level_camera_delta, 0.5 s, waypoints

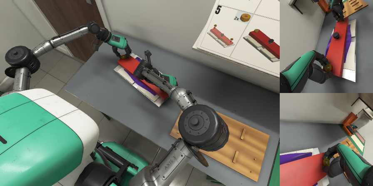R 63 718 371, -1 100 0, 100 1 -2, 19, tips 12 29 124, 24 61 125, 4 65 125, -10 43 56, -22 42 51. L -165 718 594, 2 100 0, -100 2 6, 19, tips 17 -30 124, 23 -67 126, 6 -60 124, -10 -43 56, -22 -42 51. Base. Camera 783, -9 89 44, 100 10 0

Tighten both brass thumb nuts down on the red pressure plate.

R501500498500502500505t499497500i500503500m500503500r500500500l501500500 L500499495500504501506t500503500i500497500m500497500r500501500l501500500 B500500500
